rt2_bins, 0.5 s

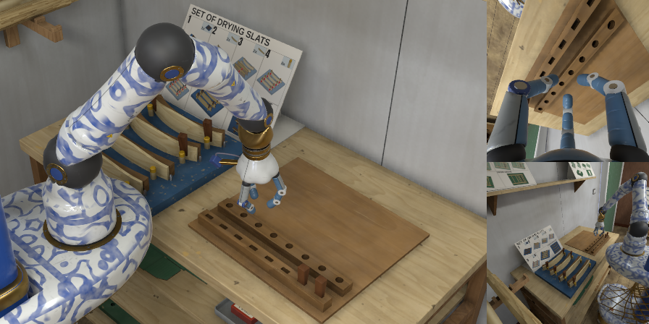R 407 -176 150, 11 2 -99, 99 9 11, 34, tips 0 -25 146, 22 13 146, -22 12 147. Base. Camera -571 -1032 1240, 59 54 -60, 69 -73 2

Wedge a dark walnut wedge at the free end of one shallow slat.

0 104 34 127 128 134 110 193 128 128 128 128 128 128 128 128 128 128 128 128
